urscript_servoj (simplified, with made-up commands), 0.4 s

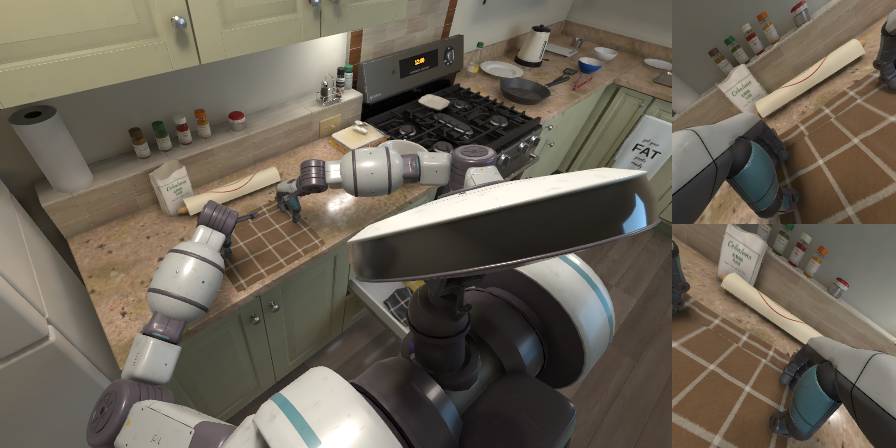R joints 96 49 -90 100 47 -61 63, 796 -209 940, 0 0 -100, 100 0 0, 48, tips 22 24 153, 30 92 154, 6 92 155. L joints 69 27 -52 99 26 -85 51, 791 52 941, 1 -1 -100, -100 0 -1, 48, tips 21 -24 153, 30 -92 154, 5 -91 154. Torso joints 503. Base. Camera 6 254 1796, 54 -46 -71, -62 -79 4
right: servoj([1.6839, 0.8574, -1.5689, 1.7449, 0.8184, -1.0640, 1.0917])
right: rq_move(153)
right: set_thumb([0.022, 0.024, 0.153])
right: set_index([0.030, 0.092, 0.154])
right: set_middle([0.006, 0.092, 0.155])
left: servoj([1.2089, 0.4636, -0.9130, 1.7212, 0.4485, -1.4833, 0.8855])
left: rq_move(153)
left: set_thumb([0.021, -0.024, 0.153])
left: set_index([0.030, -0.092, 0.154])
left: set_middle([0.005, -0.091, 0.154])
set_torso([0.503])
set_base([0.000, 0.000, 0.0000])

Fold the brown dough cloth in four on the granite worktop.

right: servoj([1.6774, 0.8553, -1.5695, 1.7420, 0.8113, -1.0599, 1.0955])
right: set_thumb([0.021, 0.023, 0.153])
right: set_index([0.030, 0.091, 0.155])
left: servoj([1.2042, 0.4635, -0.9144, 1.7191, 0.4447, -1.4774, 0.8861])
left: set_index([0.029, -0.092, 0.155])
set_base([0.000, 0.000, -0.0001])
